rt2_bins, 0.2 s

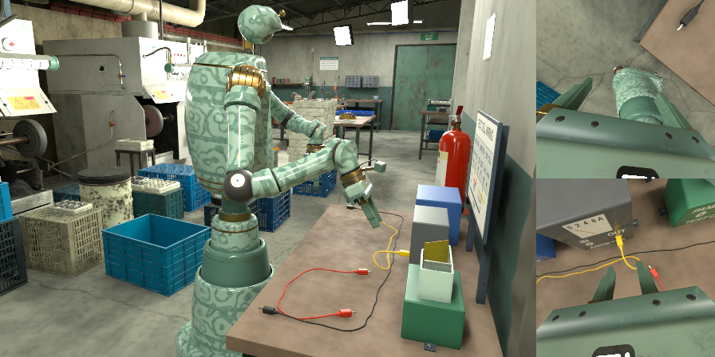R 416 -429 132, 46 -20 -86, -39 -92 0, 36. L 320 178 97, 0 0 -100, 0 -100 0, 110. Base. Camera 106 -1504 510, 1 97 -23, 100 -1 0

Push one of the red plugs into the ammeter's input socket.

0 128 128 128 128 128 128 171 128 128 128 128 128 128 0 143 124 120
